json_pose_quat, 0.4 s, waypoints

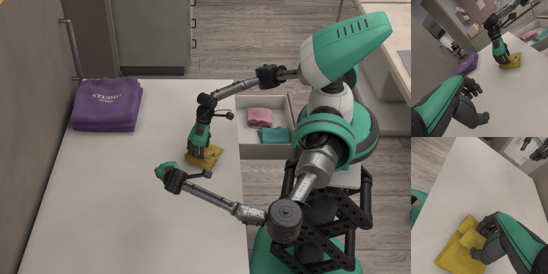R 477 2 849, -2 -25 -97, 15 96 -26, 41, tips 15 19 124, 21 75 126, 4 75 125, -13 75 121, -28 77 110. L 504 313 975, 11 -19 -98, -49 84 -22, 47, tips 15 -16 124, 21 -77 125, 4 -78 125, -13 -78 122, -28 -80 109. Base. Camera 134 1310 2139, 19 -72 -67, -97 -26 1
{"right": {"position": [0.477, 0.002, 0.849], "rotation": [0.001, -0.075, -0.989, 0.129], "gripper": 0.041, "thumb": [0.015, 0.019, 0.124], "index": [0.021, 0.075, 0.126], "middle": [0.004, 0.075, 0.125], "ring": [-0.013, 0.075, 0.121], "little": [-0.028, 0.077, 0.110]}, "left": {"position": [0.504, 0.313, 0.975], "rotation": [0.029, -0.260, 0.959, -0.105], "gripper": 0.047, "thumb": [0.015, -0.016, 0.124], "index": [0.021, -0.077, 0.125], "middle": [0.004, -0.078, 0.125], "ring": [-0.013, -0.078, 0.122], "little": [-0.028, -0.080, 0.109]}, "base": [0.000, 0.000, 0.000]}

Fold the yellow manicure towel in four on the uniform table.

{"right": {"position": [0.475, -0.015, 0.848], "rotation": [0.005, -0.075, -0.987, 0.139], "gripper": 0.040, "index": [0.021, 0.075, 0.125], "ring": [-0.013, 0.076, 0.122], "little": [-0.027, 0.077, 0.110]}, "left": {"rotation": [0.030, -0.267, 0.958, -0.103], "index": [0.021, -0.078, 0.125], "ring": [-0.013, -0.078, 0.121], "little": [-0.028, -0.081, 0.110]}, "base": [0.000, 0.000, 0.001]}
